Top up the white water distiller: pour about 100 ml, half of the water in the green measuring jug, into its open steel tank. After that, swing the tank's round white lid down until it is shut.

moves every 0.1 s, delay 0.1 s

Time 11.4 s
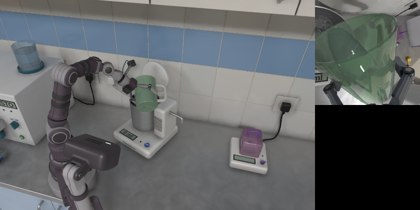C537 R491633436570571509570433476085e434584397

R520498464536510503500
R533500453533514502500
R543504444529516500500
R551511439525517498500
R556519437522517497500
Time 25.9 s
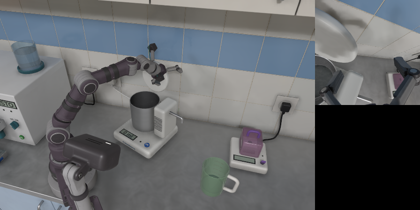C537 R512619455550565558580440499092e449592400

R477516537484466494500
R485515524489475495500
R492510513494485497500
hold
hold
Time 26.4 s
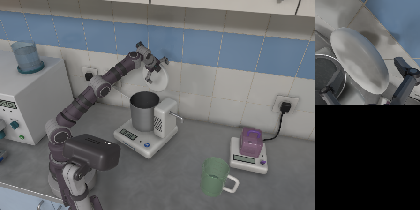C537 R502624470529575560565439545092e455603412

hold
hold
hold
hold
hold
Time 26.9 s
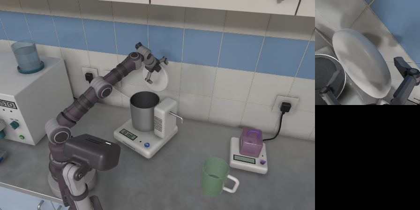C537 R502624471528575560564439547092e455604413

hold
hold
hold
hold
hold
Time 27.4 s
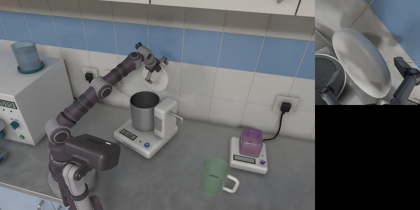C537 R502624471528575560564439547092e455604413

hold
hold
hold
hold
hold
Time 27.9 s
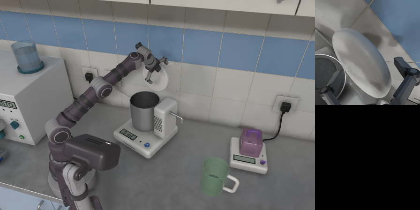C537 R502624471528575560564439547092e455604413

hold
hold
hold
hold
hold
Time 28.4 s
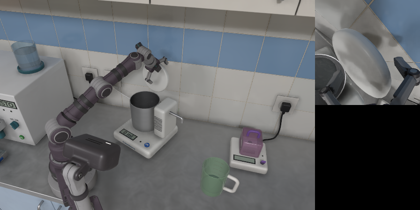C537 R502624471528575560564439547092e455604413

hold
hold
hold
hold
hold
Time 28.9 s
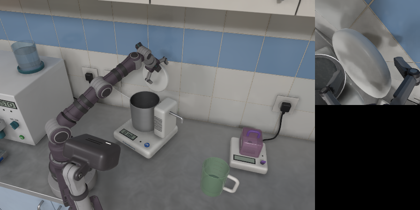C537 R502624471528575560564439547092e455604413

hold
hold
hold
hold
hold
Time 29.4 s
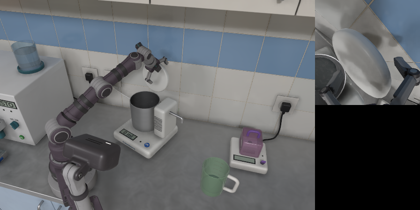C537 R502624471528575560564439547092e455604413

hold
hold
hold
hold
hold
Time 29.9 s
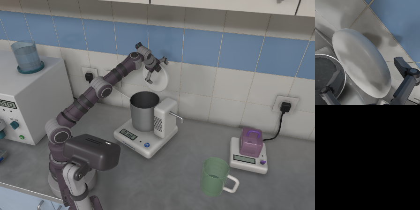C537 R502624471528575560564439547092e455604413

hold
hold
hold
hold
hold
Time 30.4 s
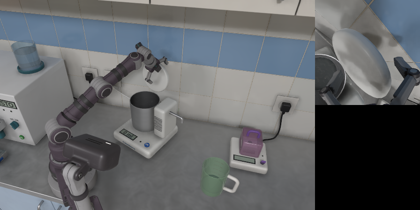C537 R502624471528575560564439547092e455604413

hold
hold
hold
hold
R498499496
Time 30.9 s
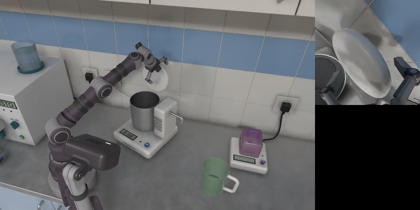C537 R502624471528575560564439547092e455604413

R493498491499500501500
R486496482497501502500
R478495473495503504500
R470497464492505506500
R464500457490506507500
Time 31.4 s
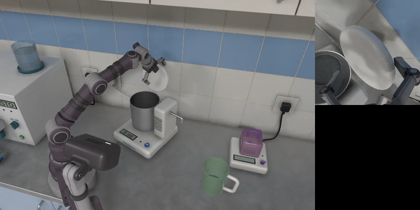C537 R499623466527577558565441548092e452597407

R461507454487507509500
R460514454486508510500
R461523456485509511500
R463531459485510512500
R468539465485510512500
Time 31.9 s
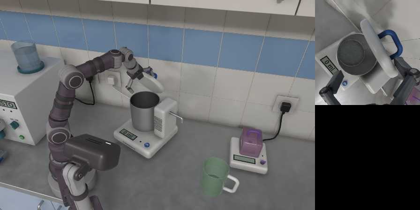C537 R484626449523587543576456549092e438585397

R473544471485510511500
R479544479487509510500
R486538486489507508500
R492528492493505505500
R496518496
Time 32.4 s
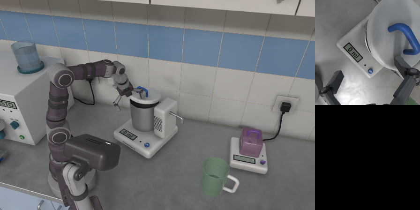C537 R474642438514596523587477544092e433584396

R498510499498501501500
R499503500
R498494499
R498483498
R495465494
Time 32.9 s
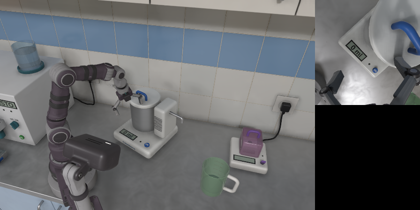C537 R473646437513597520588480543092e434584397

R492453490
R490454487
R491464487
R493478490
hold
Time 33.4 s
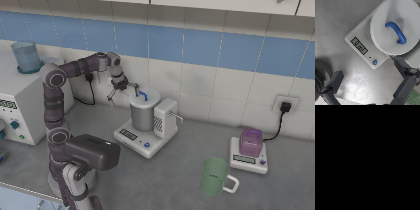C537 R470631434513597520588480543092e428583393

hold
hold
hold
hold
hold
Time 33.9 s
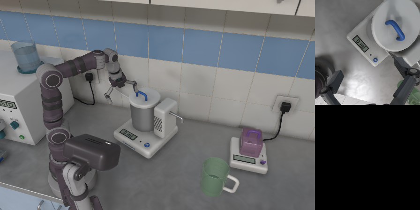C537 R469628432512597520588480543092e427582393

hold
hold
hold
hold
hold
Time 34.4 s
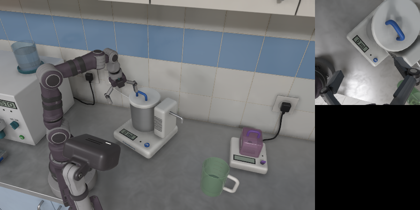C537 R469628432512597520588480543092e427582393

hold
hold
hold
hold
hold
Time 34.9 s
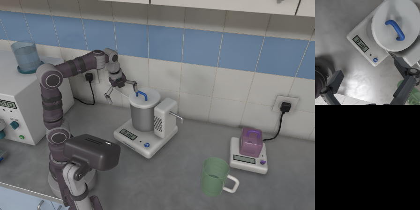C537 R469628432512597520588480543092e427582393

hold
hold
hold
hold
hold
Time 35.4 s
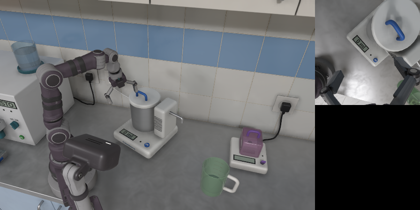C537 R469628432512597520588480543092e427582393

done
